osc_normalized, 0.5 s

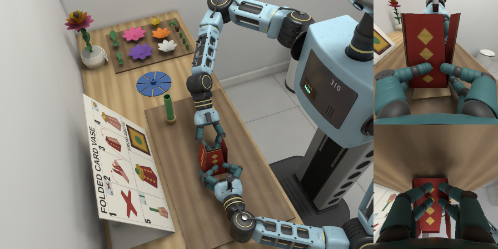R 421 -80 60, 7 70 -71, -100 9 -1, 9, tips 18 -13 131, 19 13 131, -19 13 131, -19 -14 131. L 427 -3 54, -10 -98 -18, -99 10 0, 12, tips 19 14 109, 19 -14 109, -19 -61 131, -19 32 136. Base. Camera 622 430 882, -14 -60 -78, -95 31 -7

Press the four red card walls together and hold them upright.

[-0.004, -0.040, -0.003, 0.000, 0.000, 0.000, 0.83, 0.000, 0.000, 0.000, 0.000, 0.000, 0.000, 0.000, 0.000, 0.000, 0.000, 0.000, 0.000, 0.000, 0.000, 0.000, 0.000, 0.000, 0.000, 0.76, 0.000, 0.000, 0.000, 0.000, 0.000, 0.000, 0.000, 0.007, -0.003, 0.000, -0.042, -0.012, 0.000, 0.000, 0.000]
